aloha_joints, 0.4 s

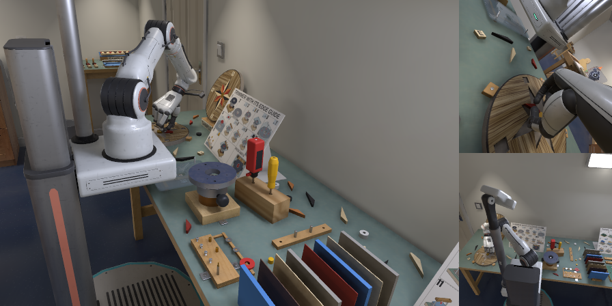R joints -54 57 70 -16 111 149, 318 471 852, -18 12 -98, -78 -62 7, 0, tips 24 49 154, 26 79 157, 9 62 97, -14 59 86, -31 57 78. Torso joints 574. Base. Camera -112 -1015 1434, 43 80 -41, 89 -45 4
[-0.935, 0.999, 1.228, -0.286, 1.934, 2.606, 0.00, 0.024, 0.049, 0.154, 0.026, 0.079, 0.157, 0.009, 0.062, 0.097, -0.014, 0.059, 0.086, -0.031, 0.057, 0.078, 0.574, 0.000, 0.000, 0.000]

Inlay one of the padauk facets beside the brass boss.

[-0.936, 1.011, 1.225, -0.280, 1.922, 2.609, 0.00, 0.025, 0.052, 0.153, 0.027, 0.077, 0.155, 0.009, 0.062, 0.097, -0.014, 0.059, 0.085, -0.030, 0.057, 0.078, 0.574, 0.000, 0.000, 0.000]
